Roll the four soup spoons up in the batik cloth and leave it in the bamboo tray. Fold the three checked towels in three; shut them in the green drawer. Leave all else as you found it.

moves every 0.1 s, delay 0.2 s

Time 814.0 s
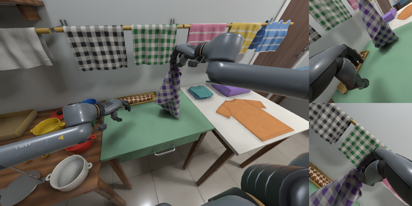C540 R527543372473582550461443572000t517542621i524556624m506554623r486543557e617529272 L460601346520593532452537420050t517486623i527420624m506420624r487460566e378555246 E483540

R493474492503485504500
R493474493503485504500
R492474493504485504500
R491477494503486503500
R492480494503488503500
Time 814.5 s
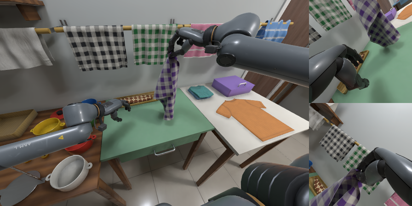C540 R522528368454576546447435554000t517542621i524556624m506554623r486543557e617529270 L460601346520593532452537420050t517486623i527420624m506420624r487460566e378555246 E483540

R493485496502491502500
R496489497501494501500
R498494498500496501500
hold
R500500500500500500500
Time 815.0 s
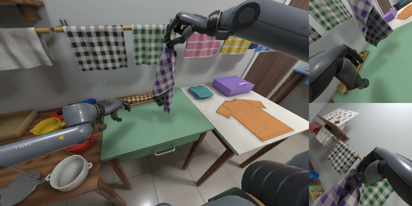C540 R518518365442571540441430540000t517542621i524556624m506554623r486543557e615527273 L460601346520593532452537420050t517486623i527420624m506420624r487460566e378555246 E483540

hold
hold
hold
hold
hold
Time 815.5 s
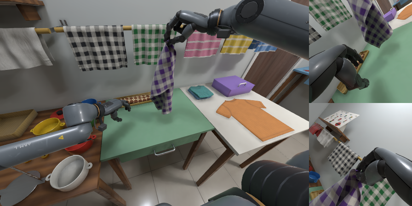C540 R518517365441571539441429539000t517542621i524556624m506554623r486543557e615526274 L460601346520593532452537420050t517486623i527420624m506420624r487460566e378555246 E483540

hold
hold
hold
hold
hold
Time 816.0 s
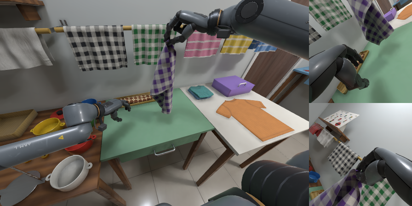C540 R518517365441571539441429539000t517542621i524556624m506554623r486543557e615526274 L460601346520593532452537420050t517486623i527420624m506420624r487460566e378555246 E483540

hold
hold
hold
hold
hold
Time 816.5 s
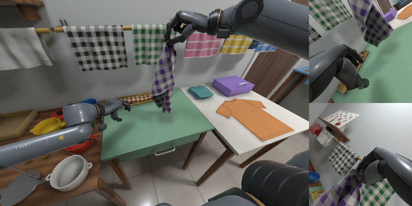C540 R518517365441571539441429539000t517542621i524556624m506554623r486543557e615526274 L460601346520593532452537420050t517486623i527420624m506420624r487460566e378555246 E483540

hold
hold
hold
hold
hold
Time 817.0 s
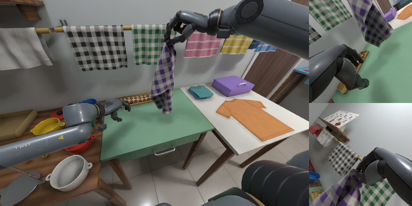C540 R518517365441571539441429539000t517542621i524556624m506554623r486543557e615526274 L460601346520593532452537420050t517486623i527420624m506420624r487460566e378555246 E483540

hold
hold
hold
hold
hold
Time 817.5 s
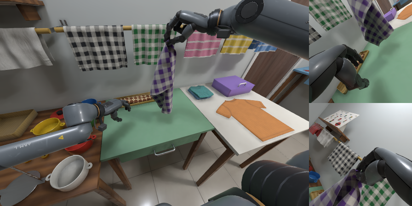C540 R518517365441571539441429539000t517542621i524556624m506554623r486543557e615526274 L460601346520593532452537420050t517486623i527420624m506420624r487460566e378555246 E483540

hold
hold
hold
hold
hold
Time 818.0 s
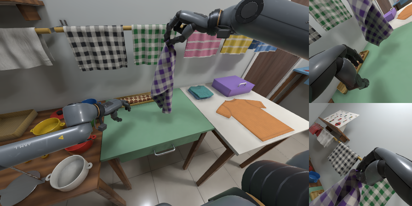C540 R518517365441571539441429539000t517542621i524556624m506554623r486543557e615526274 L460601346520593532452537420050t517486623i527420624m506420624r487460566e378555246 E483540

hold
hold
hold
hold
hold
hold
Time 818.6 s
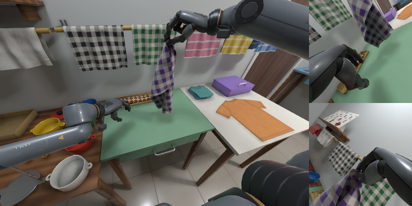C540 R518517365441571539441429539000t517542621i524556624m506554623r486543557e615526274 L460601346520593532452537420050t517486623i527420624m506420624r487460566e378555246 E483540

hold
hold
hold
hold
hold
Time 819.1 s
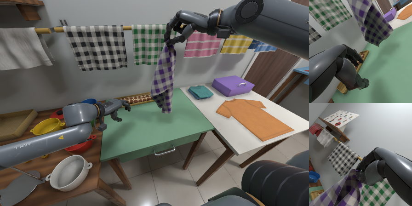C540 R518517365441571539441429539000t517542621i524556624m506554623r486543557e615526274 L460601346520593532452537420050t517486623i527420624m506420624r487460566e378555246 E483540

hold
hold
hold
hold
hold
hold
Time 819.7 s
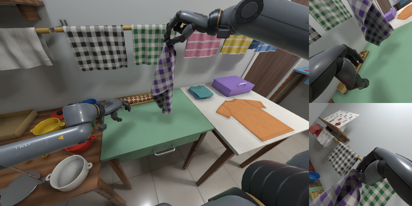C540 R518517365441571539441429539000t517542621i524556624m506554623r486543557e615526274 L460601346520593532452537420050t517486623i527420624m506420624r487460566e378555246 E483540

hold
hold
hold
hold
hold
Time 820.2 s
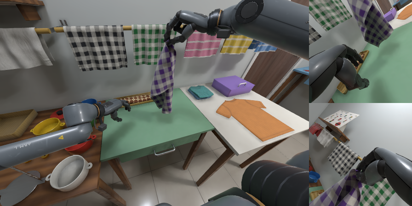C540 R518517365441571539441429539000t517542621i524556624m506554623r486543557e615526274 L460601346520593532452537420050t517486623i527420624m506420624r487460566e378555246 E483540

R500500500
R499500502 B499500500
R499500503 B497500500
R499500503 B495500500
R498499504 B494500500
R498499505 B494500500
R498500507 B493500500
R497500509 B491500500
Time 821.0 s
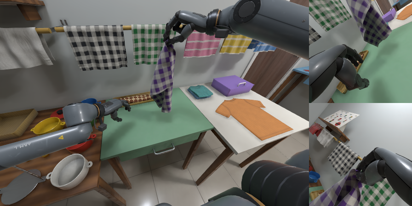C540 R517517367441571539441429539000t517542621i524556624m506554623r486543557e614526275 L460601346520593532452537420050t517486623i527420624m506420624r487460566e378555246 E483540

R497500510 B490500500
R497499509 B489500500
R496499510 B488500500
R496500513 B487500500
R496500513 B486500500
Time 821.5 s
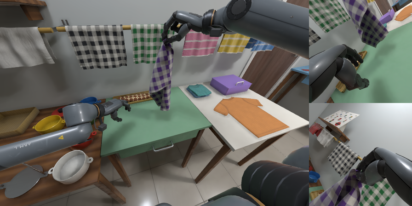C540 R516517372441571539441430539000t517542621i524556624m506554623r486543557e612524279 L460601346520593532452537420050t517486623i527420624m506420624r487460566e378555246 E483540

R496500513 B485500500
R495499514 B485500500
R495499515 B484500500
R495500515 B484500500
R495500515 B484500500
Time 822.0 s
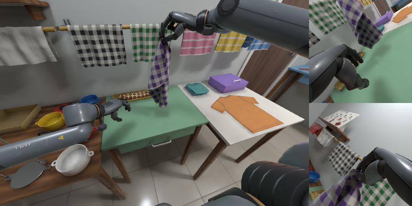C540 R513517379441571539441430539000t517542621i524556624m506554623r486543557e609521285 L460601346520593532452537420050t517486623i527420624m506420624r487460566e378555247 E483540

R495500516 B483500500
R495500516500500501500 B483500500
R495499515 B483500500
R495500516e489495511 B483500500
R495500516 B483500500
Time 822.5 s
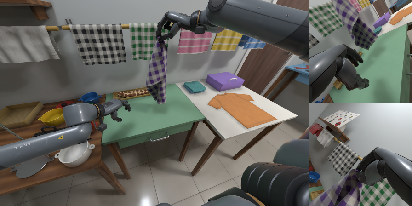C540 R511517388441571539441429539000t517542621i524556624m506554623r486543557e604520291 L460601346520593532452537420050t517486623i527420624m506420624r487460566e378555246 E483540

R495499515 B484500500
R495500515 B484500500
R495500515 B484500500
R495500514 B485500500
R496499513 B486500500
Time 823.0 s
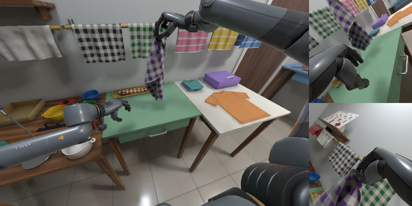C540 R508517397441571539441429539000t517542621i524556624m506554623r486543557e598519298 L460601346520593532452537420050t517486623i527420624m506420624r487460566e378555246 E483540

R496501513 B486500500
R496500513 B487500500
R497500511 B488500500
R497500510 B489500500
R496500509 B490500500
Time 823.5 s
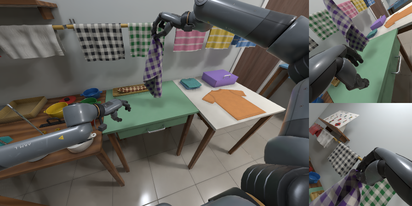C540 R506517404441571539441429539000t517542621i524556624m506554623r486543557e592519303 L460601346520593532452537420050t517486623i527420624m506420624r487460566e378555246 E483540

R497500509 B491500500
R498500508 B493500500
R498499506 B494500500
R498500505 B495500500
R499500503 B496500500
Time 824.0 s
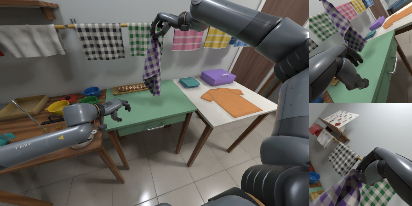C540 R504518409441571539441429539000t517542621i524556624m506554623r486543557e588520307 L460601346520593532452537420050t517486623i527420624m506420624r487460566e378555247 E483540

R499500502 B497500500
Re498497500
hold
hold
hold
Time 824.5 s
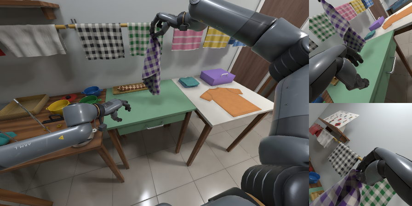C540 R504518411441571539441429539000t517542621i524556624m506554623r486543557e586520308 L460601346520593532452537420050t517486623i527420624m506420624r487460566e378555247 E483540

hold
hold
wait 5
R499499498 L500498499503499499500
R497499497 L500495499506499497500
R495498495e502502499 L499492498510498495500
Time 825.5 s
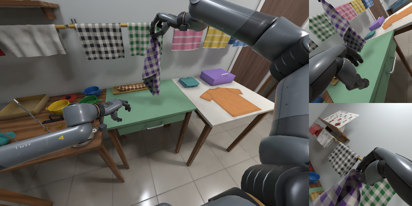C540 R504518410441571539441429539000t517542621i524556624m506554623r486543557e586520308 L460601346520593532452538421050t517486623i527420624m506420624r487460566e378555246 E483540

R493497493e503502499 L499490497513497493500
R493497492 L500490497513497493500
R493496492 L500490497514497493500
R494497492 L500490498514497493500
R493497492 L499490498514497492500
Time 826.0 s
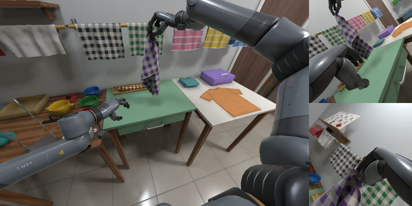C540 R501517408441571539441429539000t517542621i524556624m506554623r486543557e588520308 L460596345527582551461557428050t517486623i527420624m506420624r487460566e377569239 E483540

R493497492 L499490499514497492500
R492496492 L500491499514497493500
R492496492 L500490499514497493500
R493497492 L500490499514497493500
R493497491 L501490499515497493500
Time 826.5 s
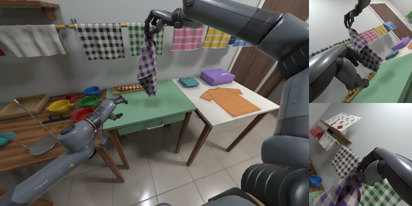C540 R497515403441571539441429539000t517542621i524556624m506554623r486543557e588518306 L460590345533562571473578444050t517486623i527420624m506420624r487460566e385594228 E483540

R493496491 L501491499515496494500t500501500i500499500m500499500
R492496491 L501490500515496495500
R491496491 L502490501515496495500t500501500
R491496491 L503490501515496495500
R491496491 L503490501514496495500t500501500i500499500m500499500
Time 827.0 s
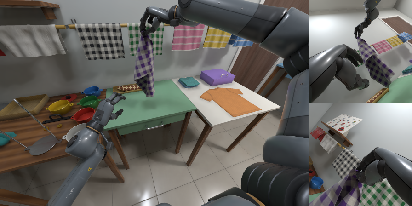C540 R492513399441571539441429539000t517542621i524556624m506554623r486543557e588515304 L460583345533537587485593466051t517487623i527420624m506419624r487460566e411619220 E483540

R491497490 L504490502514497495500
R491496490 L504490503514497495500t500501500i500499500
R491496490 L504490504515496495500
R492496491e497490494 L504491503514496495500e541498508
R495498494 L503495502508498497500e510500504
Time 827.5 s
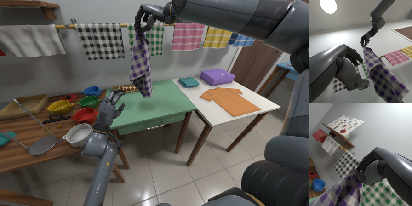C540 R487511394441571539441429539000t517542621i524556624m506554623r486543557e588512302 L462577346529509595496600492053t516488623i527419624m506418624r487460566e444628219 E483540

Le486501500
Le478501498
Le478501498
Le479501499
Le481500499
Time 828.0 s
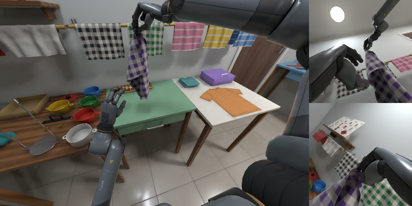C540 R485510392441571539441429539000t517542621i524556624m506554623r486543557e587509301 L462575347527498596499600502053t516488623i527419624m506418624r487460566e449628221 E483540

Le482499499
Le483498499
Le483498499
Le483498500
Le483498500
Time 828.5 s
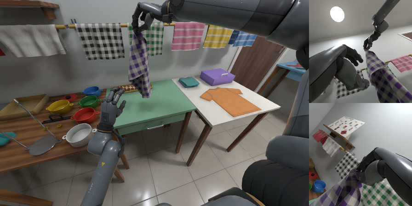C540 R485510392441570539441429539000t517542621i524556624m506554623r486543557e587509301 L462575347527498596499600502053t516488623i527419624m506418624r487460566e439628220 E483540

R499499499 L501500500501500499500t500501500i500499500m500499500e484497501
R496498496500500499500 L503497502507498498500e490497507
R493497493 L504493503512497496500
R492497492 L505493505514497496500
R492497492 L506494506514497496500
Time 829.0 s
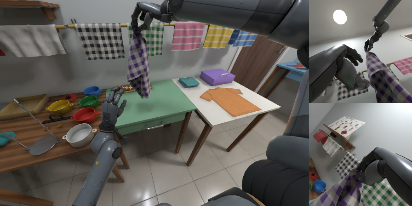C540 R484509391441571539441429539000t517542621i524556624m506554623r486543557e587508300 L463574348525491596501600509054t516489623i527418624m506418624r487460566e431626222 E483540

R493497493 L507494507515497497500
R494497493 L507494508515497497500e496494528
R494498493 L508494509515497497500e493491532
R494498494 L508495510514497497500e494488534
R494498494 L508496510513497498500e496487533
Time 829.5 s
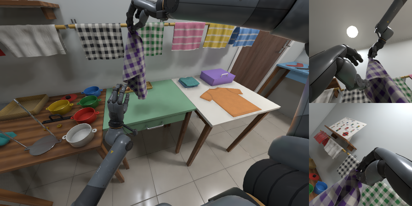C540 R480508387441571539441429539000t517542621i524556624m506554623r486543557e585505298 L466569351518463591507593536055t516489623i527418624m506417624r487460566e430624234 E483540

R495498495 L507497509512498498500e497487531
R497499496 L505497507509499498500e498489524
R498498497 L503498504506499499500e499492516
L502499502
hold
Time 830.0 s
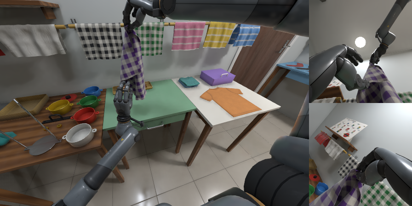C540 R478507384441571539441429539000t517542621i524556624m506554623r486543557e584502296 L469567356512444582509583556055t516489623i527418624m506417624r487460566e428618250 E483540

R500500500
hold
hold
hold
hold
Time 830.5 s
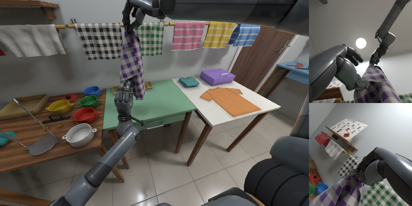C540 R478507384441571539441429539000t517542621i524556624m506554623r486543557e584502296 L470567356512443581508582557055t516489623i527418624m506417624r487460566e428617252 E483540

hold
hold
hold
hold
hold
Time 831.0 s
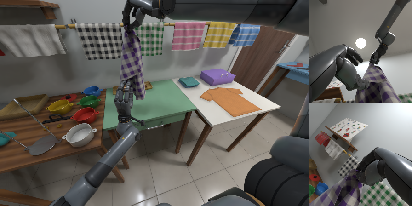C540 R478507384441571539441429539000t517542621i524556624m506554623r486543557e584502296 L470567356512443581508582557055t516489623i527418624m506417624r487460566e428617252 E483540

hold
hold
hold
hold
hold
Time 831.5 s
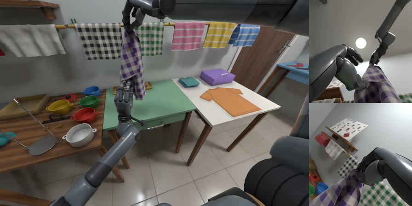C540 R478507384441571539441429539000t517542621i524556624m506554623r486543557e584502296 L470567356512443581508582557055t516489623i527418624m506417624r487460566e428617252 E483540

hold
hold
L501499502
L502498505
L502497509e501495509
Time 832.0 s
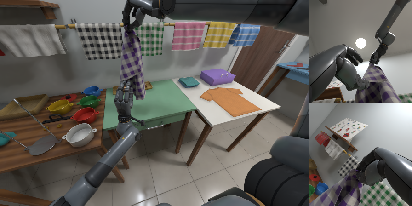C540 R478507384441571539441429539000t517542621i524556624m506554623r486543557e584502296 L470567356512443581508582557055t516489623i527418624m506417624r487460566e428617252 E483540

L503497511t500499500i500501500e499492512
L503496511m500501500
L503496511
L504495511
L504494511
